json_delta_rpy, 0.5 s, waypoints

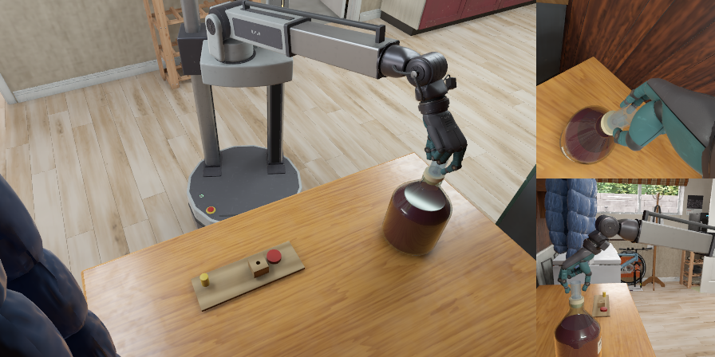R 757 511 1063, -2 0 -100, 90 43 -2, 38, tips 14 19 121, 23 73 123, 5 72 123, -8 29 66, -17 30 58. Camera 1407 59 1694, -70 3 -71, 6 100 -1

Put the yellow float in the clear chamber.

{"arm": {"position": {"x": -0.2, "y": 0.0, "z": 25.4}, "grip": 0.46, "thumb": {"thumb_x": 1.0, "thumb_y": -1.0, "thumb_z": 1.0}, "index": {"index_x": 0.0, "index_y": 3.3, "index_z": 0.0}, "middle": {"middle_x": 1.0, "middle_y": 4.7, "middle_z": 0.0}, "ring": {"ring_x": -0.6, "ring_y": 2.8, "ring_z": 11.1}, "little": {"little_x": 0.0, "little_y": 1.0, "little_z": 7.0}}}
